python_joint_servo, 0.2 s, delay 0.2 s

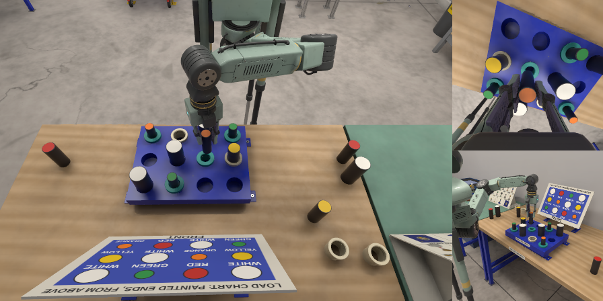R joints -43 115 73 103 -118 -100 -87, 656 -115 189, 0 1 -100, 35 -94 -1, 29. Torso joints 618. Base. Camera 1078 -81 770, -54 3 -84, 2 100 3
arm.servo_j([-0.745, 2.004, 1.270, 1.792, -2.065, -1.748, -1.510])
arm.gripper.move(0.029)
torso.move(0.618)
base.move(0.000, 0.000, 0.000)

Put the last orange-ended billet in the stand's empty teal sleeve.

arm.servo_j([-0.739, 1.977, 1.313, 1.833, -2.035, -1.693, -1.534])
arm.gripper.move(0.019)
